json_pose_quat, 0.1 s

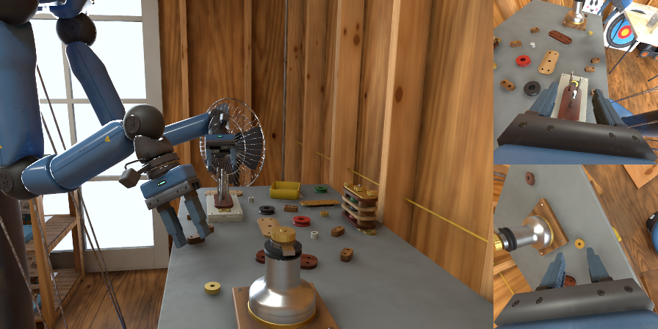R 428 -392 969, 37 -28 -89, -84 32 -45, 42. L 516 78 1000, 2 -82 -57, -100 -2 0, 66. Base. Camera 445 -1023 1227, 13 97 -20, 99 -13 0
{"right": {"position": [0.428, -0.392, 0.969], "rotation": [0.079, -0.539, 0.808, -0.224], "gripper": 0.042}, "left": {"position": [0.516, 0.078, 1.000], "rotation": [0.323, 0.633, -0.620, 0.331], "gripper": 0.066}, "base": [0.000, 0.000, 0.000]}

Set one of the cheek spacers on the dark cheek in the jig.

{"right": {"position": [0.428, -0.392, 0.968]}, "left": {"position": [0.504, 0.043, 1.022], "rotation": [0.318, 0.644, -0.609, 0.336], "gripper": 0.065}}
